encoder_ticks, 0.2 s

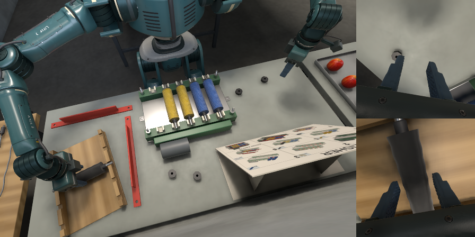R joints 89 60 -108 74 -85 74 -90, 501 -446 873, -2 0 -100, -97 -22 2, 54. L joints 109 93 -109 124 89 -91 71, 320 400 966, 0 0 -100, 64 -77 0, 38. Torso joints 401. Base. Camera 690 -85 1491, -46 5 -89, 23 97 -7
3066,2732,824,2885,1082,2888,1022,54,3293,3110,806,3464,3063,1015,2859,38,401,0,0,2048

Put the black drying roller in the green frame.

3046,2726,822,2877,1076,2865,1022,54,3294,3110,806,3464,3063,1016,2859,38,401,0,0,2048
